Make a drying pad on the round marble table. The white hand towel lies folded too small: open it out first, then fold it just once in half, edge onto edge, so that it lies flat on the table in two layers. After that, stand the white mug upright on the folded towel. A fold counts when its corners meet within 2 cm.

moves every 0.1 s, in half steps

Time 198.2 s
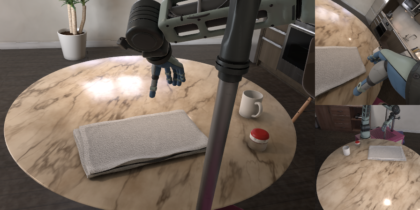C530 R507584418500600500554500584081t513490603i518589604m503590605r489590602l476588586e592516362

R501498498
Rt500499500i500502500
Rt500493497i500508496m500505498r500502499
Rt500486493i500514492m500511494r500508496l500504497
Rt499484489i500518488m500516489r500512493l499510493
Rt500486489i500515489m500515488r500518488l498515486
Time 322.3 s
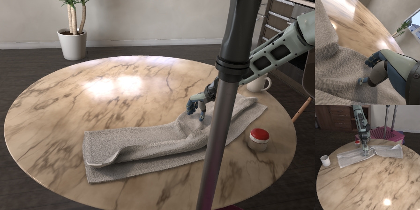C530 R543641478500600501435499576043t512512604i518567605m503567605r490567602l477569592e615526401

R499520502
R494512518500506500500
R490502537500514500500
R490500547500520500500
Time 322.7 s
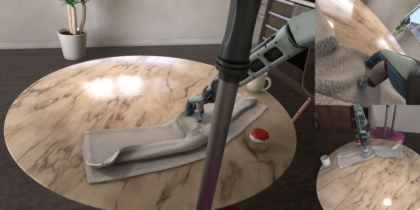C530 R543644481499600501437499578044t513511604i518567605m503567605r490567602l477569592e609527403

R489500552500522500500
R489500552501520498500t500502500
R489502552501520498500
R488502546500518500500
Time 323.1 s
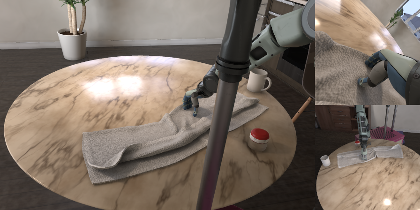C530 R540644492500600501450499586044t512510604i518566605m503567605r490567602l477569592e599530405

R492500538500516500500
R496502522i500502501
Rt500502500m500502501
hold
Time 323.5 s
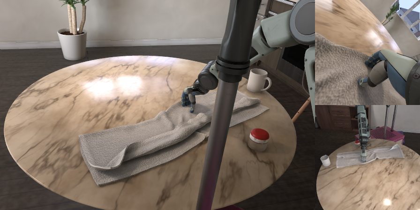C530 R538644499500600501458499591043t512511604i518566605m503566605r490567602l477569592e595532407

Rt500503500
hold
Ri500502500r500501500l500501500
R501486498t501499500i500505499m500504500r500503500l500503500
R500464497i499506499m500505500
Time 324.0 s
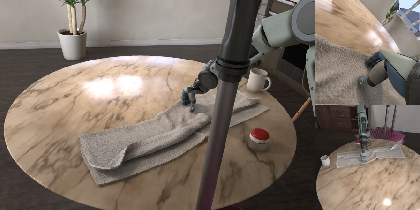C530 R539642499500600501458499591045t513512604i518569605m503569605r490569602l477571592e595531407

R493448492t501498500m500503500
R482442484t500498500i500499500m500500499
R462456464500496500500m500499500
R440478443500492500500m500499500
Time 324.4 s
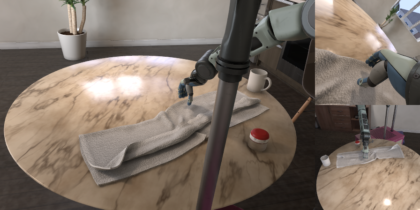C530 R534633495500600501457499590048t513510604i517570605m503570605r490570602l477572592e598528401

R426492431500490500500
R421498425500490500500
R420498424500490500500
R418498425500490500500
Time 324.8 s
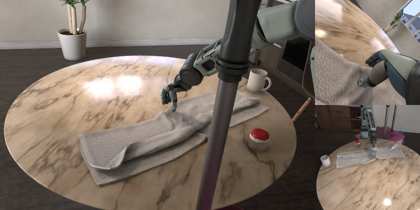C530 R517632479500600501450499587048t513510604i518570605m503570605r490570602l477572592e589526393

R420500426500492500500
R420500424500490500500
R428504432500492500500
R441512445500494500500
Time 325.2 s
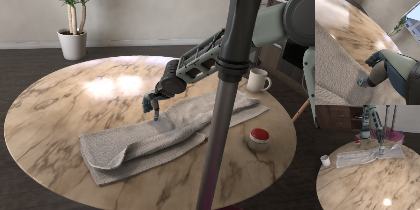C530 R499633462500600501444499583048t513510604i518570605m503570605r490570602l477572592e580525387

R451522452
R459530458
R469530468
R481528479
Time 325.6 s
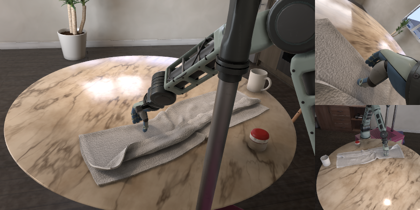C530 R490640454500600501443499582048t513510604i518570605m503570605r490570602l477572592e571527382

R491526488
R496524495
R485516497500498500500
R466508495500494500500
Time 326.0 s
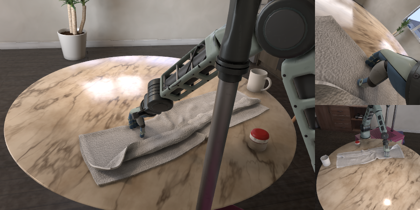C530 R488644453500600501443499582048t513509604i517569605m503570605r490570602l477572592e566529382

R452502495500490500500
R446502493500490500500e489516529
R448502494500490500500e488518526
R453502493500490500500e485516521
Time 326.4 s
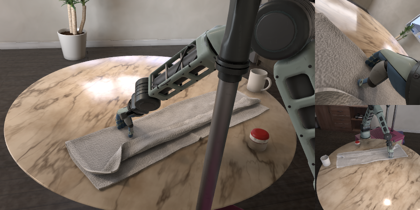C530 R476644452500600501436499577048t512509604i517569605m503569605r490570602l477572592e563532387

R468502494e488512513
R485502497500498500500
R497502498i501501501
hold
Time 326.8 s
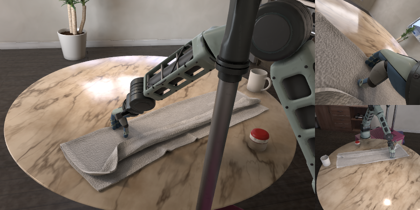C530 R473644451500600501435499576048t512509604i518569606m503569605r490570602l477572592e562534388

hold
Rt502501500i500502500
Rm500501501
hold
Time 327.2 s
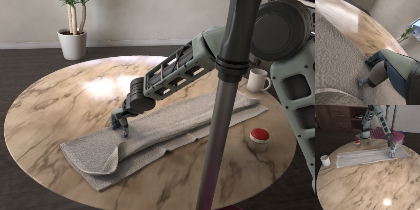C530 R473644451500600501435499576048t512509604i518569606m503569605r490570602l477572592e562534388

Rm501502501
Rt502501501
hold
R498496499t503501500i500502499
R500478497
R497462490t501505500i500495500m500494500r500494500l500494500
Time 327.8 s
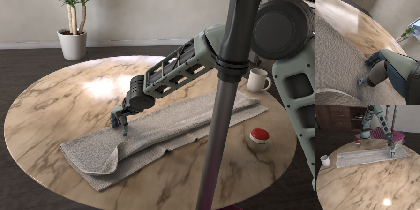C530 R473643451500600501435499576048t514510605i518571605m504571606r490570602l477572592e563533388

R491458471t499512500i500487500m499488499r500488500l500488500
R485464449500502500500m499487499r500488500l500489500
R477470423t499511500i500488500m500487500r500488500l500489500
R471476407500504500500t500507498i500496499m500498499r500495500l500495500
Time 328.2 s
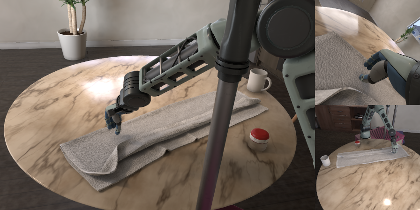C530 R469634438499600501436499577020t513523605i518556605m503555606r490555602l477557592e565530381

R474480407t499500500i500499500m500499500
R479486413500502500500t500501500i500499500m500499500r500498500l500498500
R490496426t501513496i499492498m500494499
R498508429t500503500i500497500m500496500
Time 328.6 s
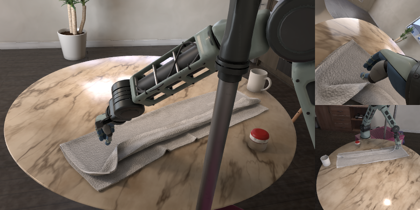C530 R466633422499600500437499578015t513526604i518553605m503554605r490553602l477555592e564527370

R506512435t500508498i500497499m500498499
R509516440t499494502i500504502m500500501
R513522452t500502500i500499500m500499500
R515526466t500496502i500502501m500500501
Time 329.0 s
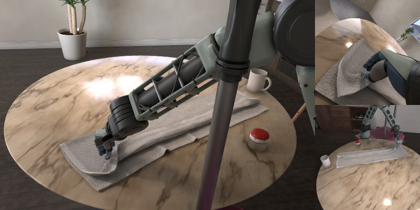C530 R468637409499600500437499578010t513529604i517552605m503551605r490552602l477555592e563525363

R524528488t500498501i500499500
R532524506m500501500
R542512524
R550502537t500499500
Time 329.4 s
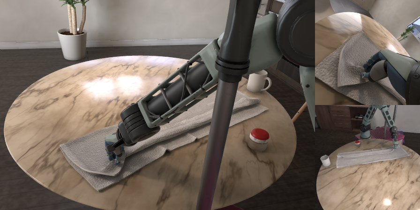C530 R476642412499600500437499578012t513527605i517552605m503552605r490552602l477555592e564525362

R550496539
R552498538
R553500539
R553498539
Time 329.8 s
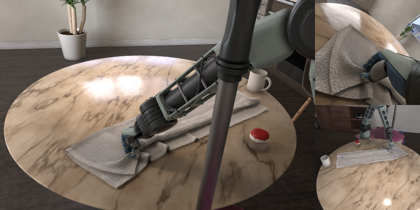C530 R487641420499600500437499578013t513526605i517552605m503552605r490552602l477555592e570523363

R553498539
R550498537
R553498539501502498500
R552498538
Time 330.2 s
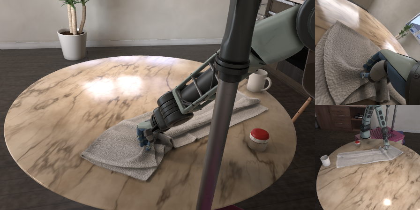C530 R497641428500600501437499578013t513526605i517552605m503552605r490552602l477555592e575521365

R553500536500502500500
R553498536
R553498536500502500500
R554498537500504500500
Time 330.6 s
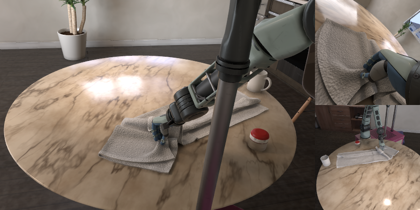C530 R510641438500600501439499579013t513526605i517552605m503552605r490552602l477555592e579520367

R553498536
R552500533500502500500
R543500526500502500500
R532498521
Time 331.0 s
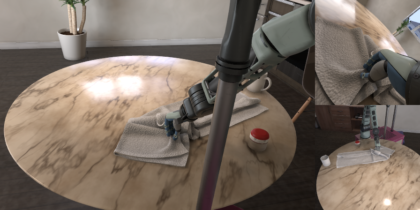C530 R520641445500600501440499580013t513526605i517552605m503552605r490552602l477555592e583519369

R517498510
Rr499501501
hold
R498498499
hold
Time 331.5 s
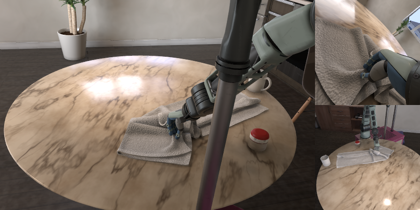C530 R521641446500600501440499580013t513526605i517552605m503552605r489553603l477555592e584519370

hold
R498494499t500494500i500506500m500507501r500506499l500505500e521498515
R498484499t500486500i500514500m500516500r501513499l500511500e543496526
R498478499t500482500i500519500m501520500r501522498l499517500e543494519
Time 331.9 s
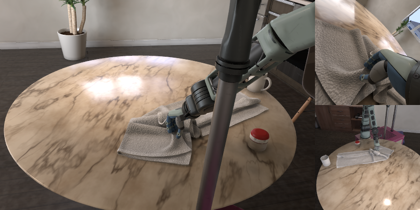C530 R521639446500600501440499580031t513518605i517561605m503562606r489562602l477562592e589519373

R497478498i500514500m500515499r501516500l500514500
R494476495m500506500r500507500
R490470490
R485470487500494500500
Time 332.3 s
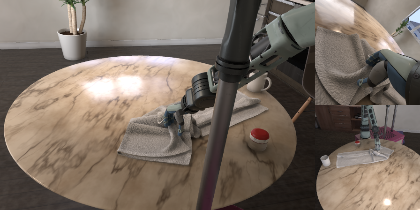C530 R519634444500600501439499579052t512508605i518571605m504572605r490573602l476574592e595517374

R481480486500484500500r500499500
R476492482500476500500
R468498476500470500500
R463502473500466500500
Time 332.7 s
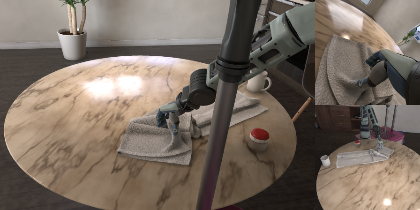C530 R513632440500600501425500566052t512507605i518572605m504572605r490572602l477574592e599518378

R461502472500466500500
R460502470499466502500
R461502469499466502500
R464502471500466500500
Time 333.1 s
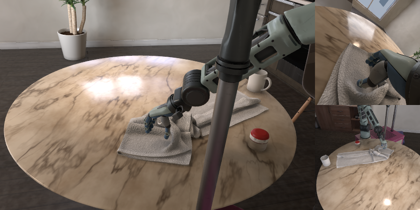C530 R505633434500600501410500544052t512507605i518572605m504572605r490572602l477574592e604521390

R463504473500468500500
R469506478499472502500
R479512482499476502500
R488520489500482500500
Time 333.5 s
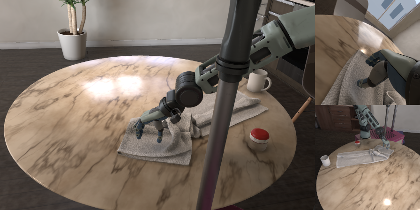C530 R499635430500600500403500525052t512507605i518572605m504572605r490572602l477574592e608528403

R493530492500486500500
R497534498500490500500
R498528499
R500522497
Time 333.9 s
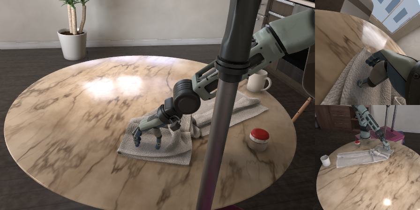C530 R498642429500600500402500520052t512507605i518572605m504572605r490572602l477574592e606531409

R500518497
R492516497500504500500
R472508494500512500500
R456502492500518500500
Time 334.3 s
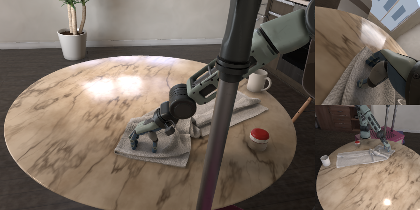C530 R494645429499600500403499525052t512506605i517571605m503571605r490572602l477574592e599530405

R450502491500520500500
R447502491501522498500
R447502491501522498500
R445502490500524500500t501502500
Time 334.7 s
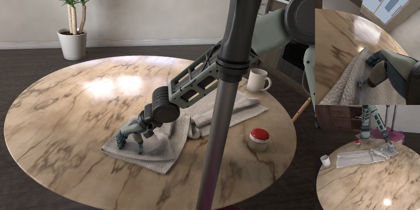C530 R483645427500600500409500541052t512506605i517571605m503571605r490572602l477574592e581527392

R449502492500524500500i501502500m500502500
R447502491501522498500
R446502493501522498500
R445502490502522501500t501502500
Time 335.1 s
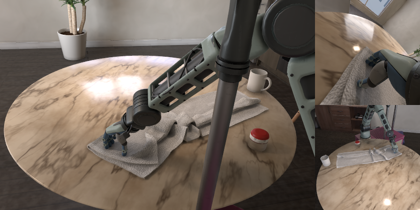C530 R473644425500600500416500554052t512507604i518571605m503572605r490572602l477574592e566528379

R447502491502522501500t502502500
R445502490500522500500
R447502491500522500500i500501500m500501501e450522471
R445502490501524498500t501501500
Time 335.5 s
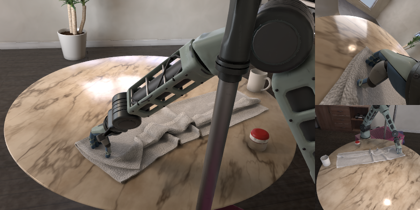C530 R460644423499600500427499569052t513508604i518572605m503572605r490572602l477574592e555532371

R445502490501524498500
R448504489500522500500
R456504492500518500500e465524494
R465504494500514500500e476518505
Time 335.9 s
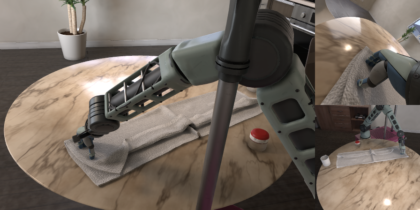C530 R450644422500600501439499579052t513508604i518572605m503572605r490572602l477574592e546537367

Rt501500500
hold
hold
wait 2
R488504496500502500500
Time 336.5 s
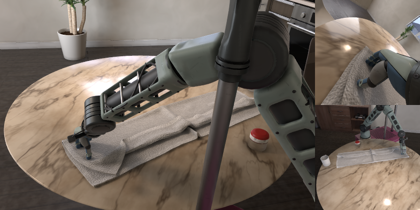C530 R448644422500600501440499580052t513507604i518572605m503572605r490572602l477574592e544538367

R476504495500504500500e486514509
R474504495500506500500i500500501
R477502498t501500501
R485494497
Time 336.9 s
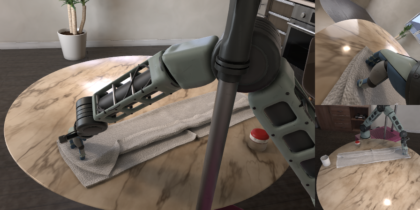C530 R443644421499600501442499582053t513507604i517572606m503572605r490572602l477574592e541541368

R494482498
R502464497t500501500i500502500m500499500r500498500l500498500
R506454495t500512499i500497499m500496499r500496500l500496500
R505466496t501524496i500489499m500493499e520488510
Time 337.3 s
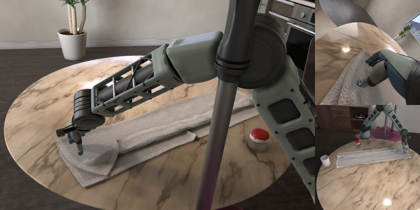C530 R443638421500600501443499582049t513510605i518572606m503571605r490570602l477571592e544538368

Rt500497500i500501500m500501500r500502500l500503499e513496519
R501498498500502500500t499498500i500499500m500499500r500498500l500500499e508500523
R510490490500508500500t499497501i500495500m500495500r500495500l500496500e511494505
R525478479500516500500m500495500r500495500
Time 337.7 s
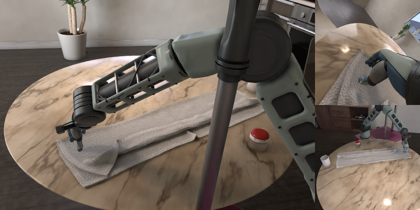C530 R444636420500600501444499583042t513515605i518568606m503569605r490569602l477571591e547537371

R541478468500524500500m500495500r500495500l500494500
R551486461500532500500t500502500i500497500m500495500r500495500l500495500
R556492457500536500500i500498500m500499500l500496500e524478468
R559492454501538498500t501510498i500493499m500498500e527480483
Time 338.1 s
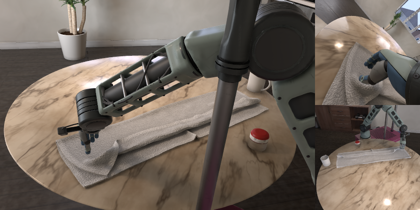C530 R453633413499600501462499592030t513519605i518561606m503562605r490562602l477564592e552532363

R555492459501536498500t500501500i500499500m500498500e527482497
R550494459500532500500t500498500e525486506
R541494468500526500500e521490505
R529496477500518497500e513494502
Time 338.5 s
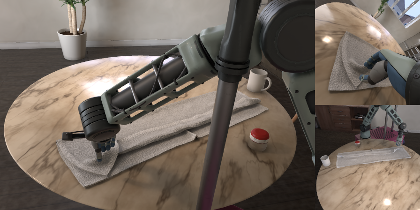C530 R466632404500600501489499599027t513520604i518559606m503560605r490560602l477562592e558528363

R515496486498510499500e506496502
R506498495500504500500
hold
hold
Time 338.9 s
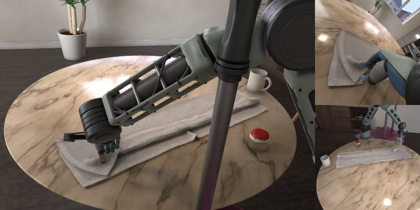C530 R468631402500600501494499600028t513519604i518559606m503560605r490560602l477562592e559528363

R497518498503506500500t500498500i500502500m500502500r500501500l500501500e484510508
R494536495504514501500t500494500i500507500m500507500r500506500l500506500e467520511
R492542497504516501500t500494500m500506500
R494540498503516500500e463526510
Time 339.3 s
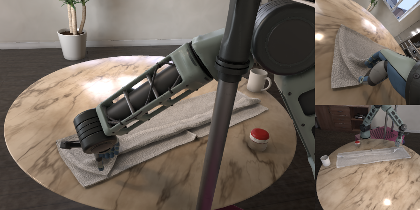C530 R467638402500600503502497600038t513515604i518565606m503565605r490565602l477567592e553531365

R495532496503512500500e474520515
R498522499e484514515
R500516497e490508510
R501514498t500503500i500497500m500497500r500497500l500497500
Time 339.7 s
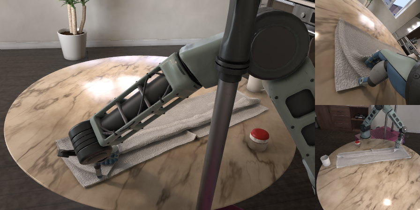C530 R466643402500600505507495600041t513513604i518566606m503566605r490566602l477568592e549535368

R502508501t500508499i500495499m500498500r500494500l500494500
R500502503t501521496i500489498m500495499
R499502504t503532490i500483496m500491498r500495500l500495500
R501502506t503530488i499482496m500490498r500496500l500496500
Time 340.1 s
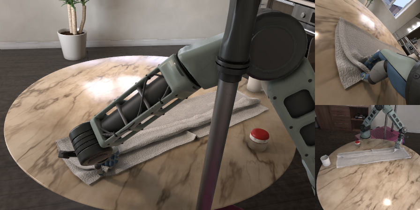C530 R466645403500600505507495600014t513532601i518557604m503560604r490560602l477562592e549535368

R501502506t503521490i499485495m500491498r500494500l500494500
R502500504t502512495i499487497m500493499r500494500l500494500
R502500504t502513494i500486496m500494499r500495500l500495500
R501500506t502514493i500484495m500493499r500496500l500495500
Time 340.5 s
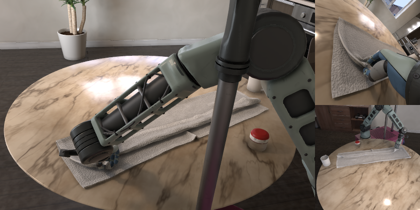C530 R466645404500600505507495600000t514540599i517553604m503553603r490553602l476555592e549535369

R501500508t502516492i500483494m500493498r500496500l500496500
R502502511l500497500
Rt502517491i500482494m501493498r500497500l501497500
R500498503
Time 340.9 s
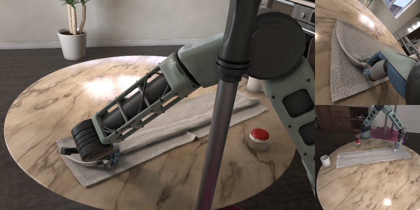C530 R466645406500600505507495600000t514540599i518553605m503551603r490550602l476551592e549535369

R500488497t502518490r500498500
R496476492i498481492m500492497r500498500l500498500
R494470488t501519489r500498500
R495472489t501520489m500491497r500498500
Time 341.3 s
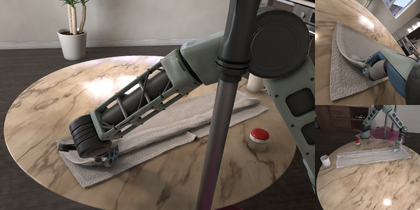C530 R465641405500600504507496600000t516540600i521551605m504551605r490547602l477548592e550534369

R498482493l500499500
R500492497
Ri495481493m500490496r500499500l500499500
hold
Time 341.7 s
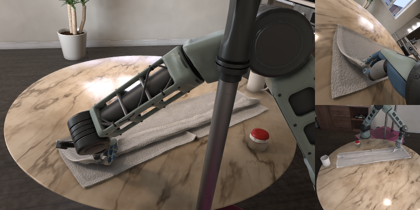C530 R465639404500600504507496600000t515540600i522551606m503551605r490546602l477547592e551534368

Rt502520488i495481492l500499500
Rt502522487i494481491m501489495r500499500l500499500
Ri493482492l500499500
Rt503520489i492486494r500499500l500499500
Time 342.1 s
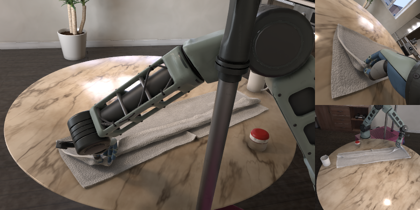C530 R465639404500600504507496600000t512542599i521548605m503551605r490545602l477546592e551534368

Rr500499500
Ri496483492l500499500
Rt505520488m501488495r500499500
R502498501i496482492r500499500l500499500
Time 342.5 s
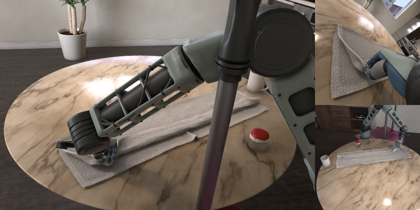C530 R465639404500600504507496600000t510543600i517549605m502552606r490544602l477545592e551534368

Ri499481492
R501498498t507520488i500480492m502487494r500499500
hold
Rm501486493r500499500l500499500
